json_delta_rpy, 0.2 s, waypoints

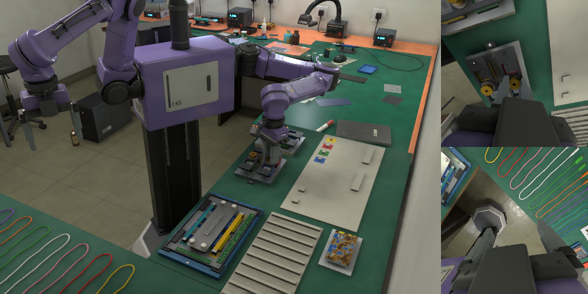R 366 -459 1090, 0 0 -100, 0 -100 0, 94. L 395 148 858, 0 0 -100, 99 11 0, 23. Base. Camera 1260 -489 1563, -75 40 -53, 47 88 -1

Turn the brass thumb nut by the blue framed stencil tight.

{"right": {"position": {"x": -0.6, "y": -0.4, "z": -0.2}}, "left": {"position": {"x": -0.6, "y": -0.6, "z": 0.9}, "rotation": {"roll": 0.0, "pitch": 0.0, "yaw": -15.0}, "grip": 0.14}}
